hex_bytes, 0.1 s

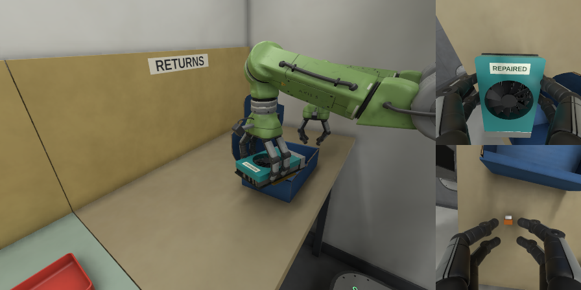R 357 348 771, 0 100 0, -90 0 44, 30, tips 19 -23 147, 18 23 147, -18 22 146, -18 -22 146. L 101 286 484, 1 100 0, -53 0 85, 89, tips 19 54 147, 18 -51 147, -18 -51 146, -18 54 147. Base. Camera 1207, -3 41 91, 100 7 0

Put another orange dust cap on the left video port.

800800800800800800C268008008008008008008008008008008008008857EF8468097FF86769580080080080080080080080080080080080D800800800
